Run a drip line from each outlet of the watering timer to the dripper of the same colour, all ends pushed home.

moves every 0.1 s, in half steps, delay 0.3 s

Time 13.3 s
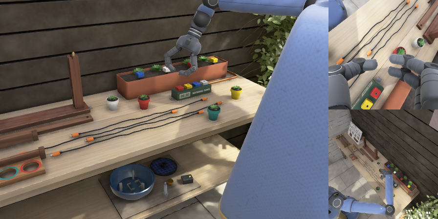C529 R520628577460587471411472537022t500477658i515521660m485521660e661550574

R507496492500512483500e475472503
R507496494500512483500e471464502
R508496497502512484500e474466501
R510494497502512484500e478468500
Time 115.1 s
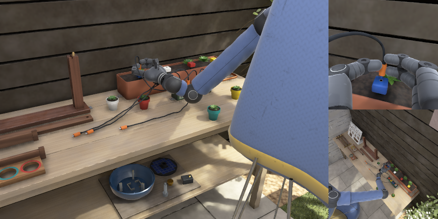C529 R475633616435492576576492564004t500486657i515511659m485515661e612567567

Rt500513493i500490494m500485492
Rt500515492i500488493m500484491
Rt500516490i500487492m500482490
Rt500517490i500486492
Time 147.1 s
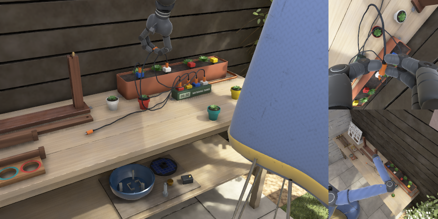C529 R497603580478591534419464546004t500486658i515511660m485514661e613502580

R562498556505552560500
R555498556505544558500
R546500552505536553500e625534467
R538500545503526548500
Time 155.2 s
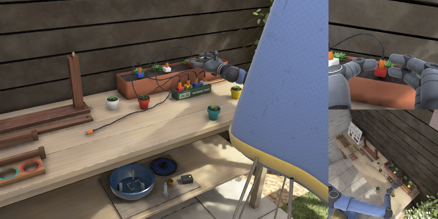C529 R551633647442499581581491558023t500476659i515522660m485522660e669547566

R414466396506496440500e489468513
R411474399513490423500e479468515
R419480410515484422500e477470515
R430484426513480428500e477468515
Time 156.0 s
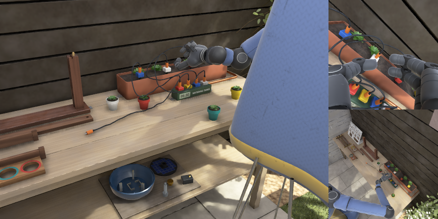C529 R524619608447532578549436559023t500476659i515522660m485522660e667535570

R472492468505484465500
R470494467506484464500
R470496467504482463500
R468496466502478462500e453494512
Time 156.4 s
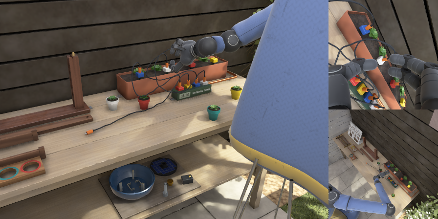C529 R515618599451546574513420559023t500476659i515522660m485522660e660529573

R470496467502478462500e437490512
R468496466505478461500e416478517
R462498459505472455500e396466519
R449496450505460442500e373460517
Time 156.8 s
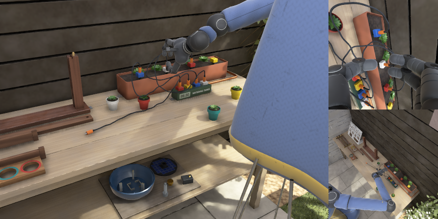C529 R508617592454557568482419555023t500476659i515522660m485522660e650527576

R441496443505450433500e361460510
R435496436504440429500e360456506
R433498431504430429500e365454494
R431498430501424432500
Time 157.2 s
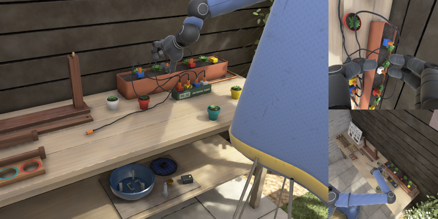C529 R499617583460570560440431541023t500476659i515522660m485522660e625519579

R433502431499422435500
R431504430497418443500
R430506432493414448500e394474476
R433508435492414454500
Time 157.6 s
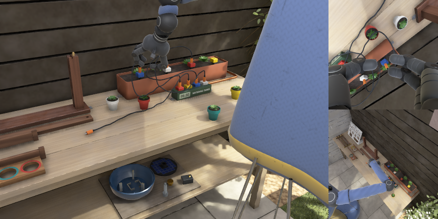C529 R486618571471584545406466502023t500476659i515522660m485522660e604512579

R432508433490414460500e400482465
R433516431488412465500e398478460
R429516434486410471500e403488458
R428518431485410477500e406496455
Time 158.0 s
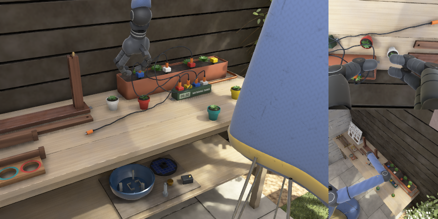C529 R469620555486596524423505436023t500476659i515522660m485522660e573505572

R433532429486410480500
R427538429488408487500
R422550420490404492500
R424568421497408497500e399526428
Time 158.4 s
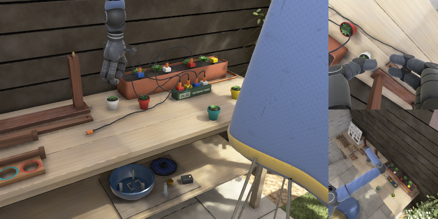C529 R456624542496600508474507404023t500476659i515522660m485522660e557503564

R430582427499416502500e410532428
R447594443499436502500
R466598461500458504500
R480582479500478504500
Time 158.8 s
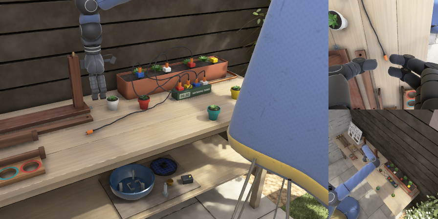C529 R439636525502600500543499410023t500476659i515522660m485522660e534506550

R494558493
R501532498
hold
R501498498
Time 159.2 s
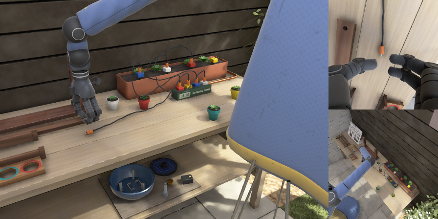C529 R430657517501600499572499431023t500476659i515522660m485522660e522517539

hold
hold
hold
hold
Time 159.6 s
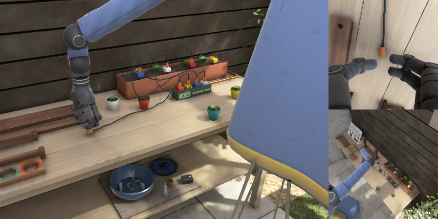C529 R429661516500600499572499431023t500476659i515522660m485522660e522520538

R500500500
hold
hold
hold
R507508505502498501500
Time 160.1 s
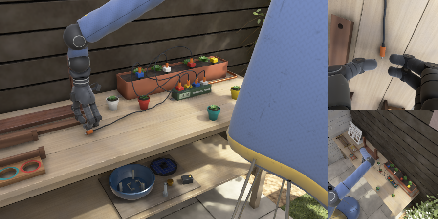C529 R429661517500600500572499431023t500476659i515522660m485522660e522520538

R515522512
R519538516500498500500
R517548517500496500500
R511544511
R505530504
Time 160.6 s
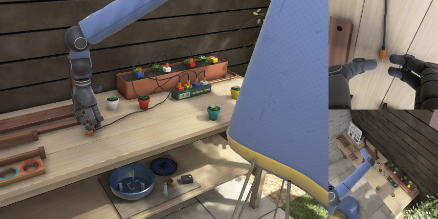C529 R431664518500600500573500431023t500476659i515522660m485522660e523522539

R503514497
hold
R501504496
Rt500501500i500501501m500501501
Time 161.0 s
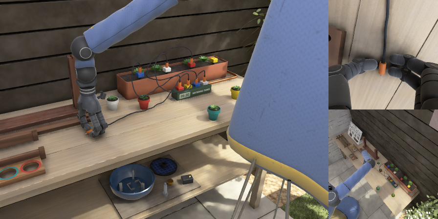C529 R433673521500600500574500433023t500477658i515522659m485522660e524528539

Rt500503500i500497501m500497501
Rt500504501i500496501m500496501e495500492
R501502498t500504501
Rt500504500i500496500m500495500
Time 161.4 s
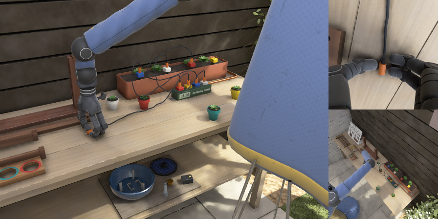C529 R433673521500600500574500433022t500477658i515521659m485521660e524528539

Rt500503500i500495500m500495500
Rt500503500m500495500
Rt500503501i500496501m500496501
Rt500498501i500496501m500501501
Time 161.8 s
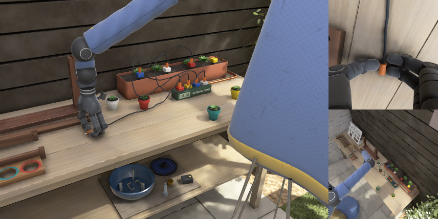C529 R433673521500600500574500433012t500482658i515516659m485516660e523527538

Rt500498500i500496500m500502500
Ri500495500
R501502498i500495500
hold
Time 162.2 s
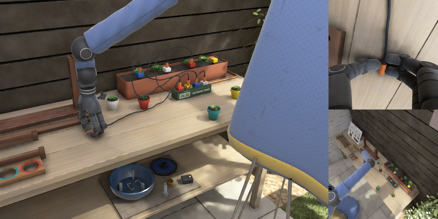C529 R433673521500600500574500433009t500482659i515513660m485514660e523527539

Rt500504499i500499499m500498499
Rt500511495i500494496m500492496
Rt500518491i500488493m500487494
Rt500519489i500486492m500485492
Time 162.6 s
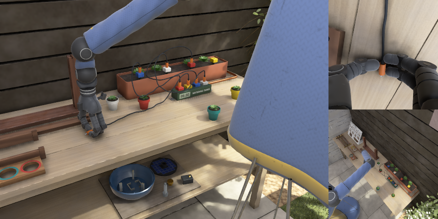C529 R434673521500600500574500433010t500481658i515510660m485516659e523527539

R501498498
R501492498i500485492m500485493
R501482498
R504468501
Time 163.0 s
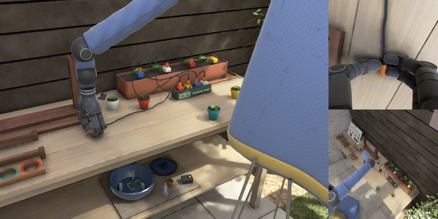C529 R433673521500600500574500433005t500485657i515510659m485514659e523527539

R507458503
R510454508
R512458509
R509474506
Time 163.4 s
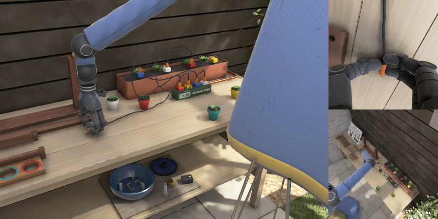C529 R434669522500600500574500433005t500485657i515510659m485514659e524525540

hold
hold
hold
R510482508500504500500
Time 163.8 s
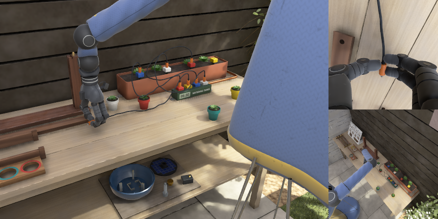C529 R436663523500600500574500433005t500485657i515510659m485514659e527519543

R522464521500510500500
R535442537500524500500
R546428546500538500500
R557416557500552500500
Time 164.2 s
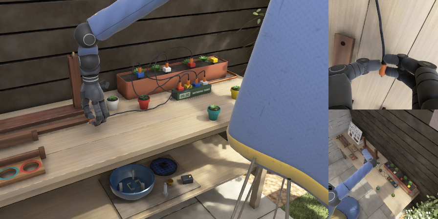C529 R438659526500600500572500430005t500485657i515510659m485514659e530517546

R563410563501562498500e573462554
R567410565499570497500e578464552
R571410566499578497500e585470551
R574414570499584497500e582462543
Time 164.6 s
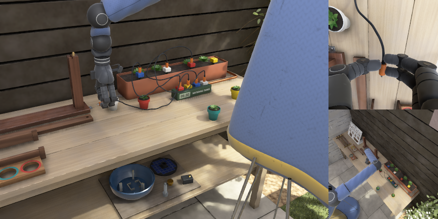C529 R448644536499600501547501411005t500485657i515510659m485514659e542511556

R576422568499588497500e579448535
R581426568499594497500e586458534
R585432568498596499500e596482535
R589440569498596499500e596496533
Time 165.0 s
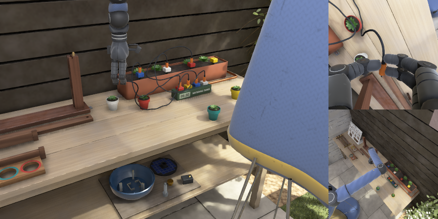C529 R464626551500600501488501401005t500485657i515510659m485514659e562502567

R589448569500596500500e599494528
R590460565507596505500
R589466558515594512500
R589470558519592518500e618508518
